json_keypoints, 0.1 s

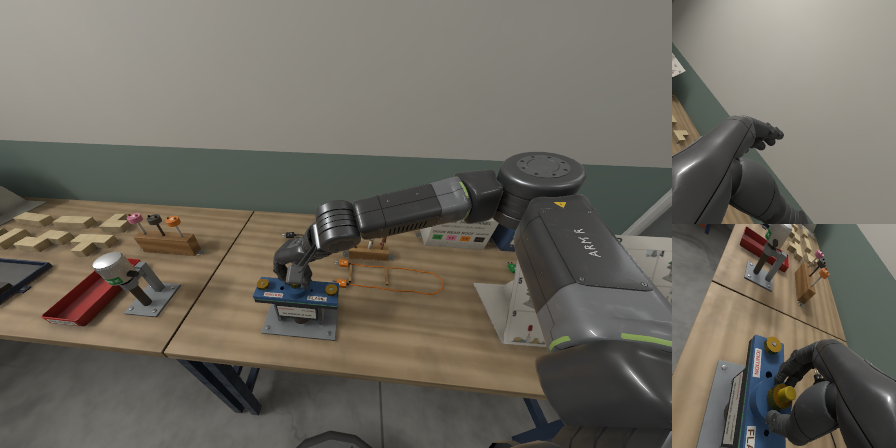R 423 -17 995, 0 -2 -100, 68 73 -1, 31, tips 15 24 124, 24 70 125, 6 70 125, -10 41 60, -22 40 55. L 332 184 1448, 70 -70 -8, -70 -68 -19, 96, tips 15 12 123, 21 -106 124, 4 -106 125, -13 -107 122, -28 -104 102. Base. Head -15 38. Camera 83 -22 1431, 75 -20 -63, -26 -97 1
{"right": {"points": [422.5, -15.2, 1114.5, 405.3, -35.8, 994.8, 440.0, 1.5, 994.2], "thumb": [14.6, 23.8, 124.3], "index": [23.7, 69.6, 125.1], "middle": [6.2, 69.9, 124.9], "ring": [-9.9, 41.3, 60.3], "little": [-21.5, 39.9, 55.3]}, "left": {"points": [247.5, 269.0, 1457.9, 291.3, 144.9, 1436.9, 373.0, 224.0, 1459.4], "thumb": [15.1, 12.0, 123.1], "index": [21.1, -105.6, 124.2], "middle": [4.0, -106.2, 125.3], "ring": [-12.6, -106.9, 121.5], "little": [-28.1, -104.4, 102.2]}, "base": [0.0, 0.0, 0.000], "head": [-0.262, 0.662]}

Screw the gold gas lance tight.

{"right": {"points": [424.5, -16.0, 1114.0, 413.5, -40.1, 994.2, 435.2, 6.6, 993.8], "thumb": [14.2, 24.2, 124.3], "index": [23.7, 70.5, 125.1], "middle": [6.2, 69.6, 124.9], "ring": [-9.9, 40.3, 65.3], "little": [-21.5, 38.9, 59.3]}, "left": {"points": [247.6, 269.3, 1457.3, 291.4, 145.2, 1436.2, 373.1, 224.4, 1458.7]}}
